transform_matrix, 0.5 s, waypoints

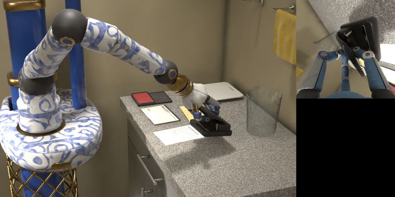R 239 541 121, -13 71 -69, -80 -49 -35, 4, tips 0 -9 144, 12 8 147, -7 2 142. Camera 1573 -97 799, -88 27 -39, 30 95 -1
matrix: 0.589 -0.797 -0.133 0.239 -0.501 -0.489 0.714 0.541 -0.634 -0.354 -0.687 0.121; gripper: 0.004; thumb: 0.000 -0.009 0.144; index: 0.012 0.008 0.147; middle: -0.007 0.002 0.142

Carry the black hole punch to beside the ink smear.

matrix: 0.500 -0.866 -0.015 0.333 -0.594 -0.355 0.722 0.532 -0.630 -0.352 -0.692 0.093; gripper: 0.000; thumb: 0.000 -0.004 0.141; index: -0.002 0.000 0.138; middle: -0.001 0.001 0.140
